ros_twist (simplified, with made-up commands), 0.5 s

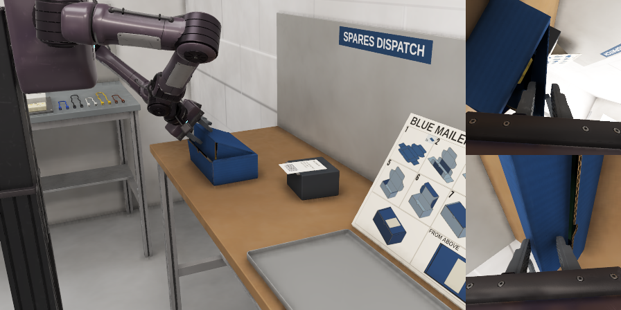R 435 63 968, 65 39 -66, -71 -2 -71, 39. L 463 151 963, 45 -88 -19, 39 0 92, 23. Base. Camera 123 -1433 1447, 25 91 -34, 96 -27 -3

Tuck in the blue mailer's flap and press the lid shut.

right_twist: {linear: {x: 0.000, y: 0.001, z: 0.000}, angular: {x: 0.00, y: 0.00, z: 0.00}}
right_gripper: {position: 0.037}
left_twist: {linear: {x: -0.011, y: 0.105, z: 0.011}, angular: {x: 0.00, y: 0.00, z: 0.00}}
left_gripper: {position: 0.022}
cmd_vel: {linear: {x: 0.000, y: 0.000}, angular: {z: 0.000}}
